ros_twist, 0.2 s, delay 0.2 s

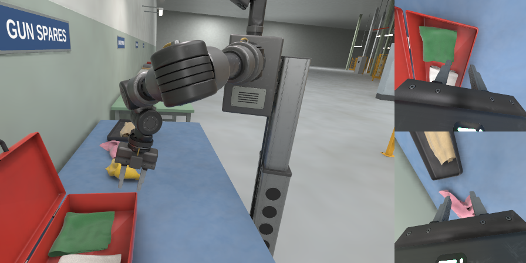R 624 -209 937, 41 10 -91, -88 -22 -42, 44. L 360 461 961, 20 8 -98, -92 -32 -21, 42. Base. Camera 78 1049 1351, 15 -94 -32, -98 -18 7

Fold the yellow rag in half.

right_twist: {linear: {x: 0.000, y: 0.000, z: 0.000}, angular: {x: 0.00, y: 0.00, z: 0.00}}
right_gripper: {position: 0.044}
left_twist: {linear: {x: 0.069, y: -0.216, z: -0.008}, angular: {x: 0.00, y: 0.00, z: 0.00}}
left_gripper: {position: 0.042}
cmd_vel: {linear: {x: 0.000, y: 0.000}, angular: {z: 0.00}}
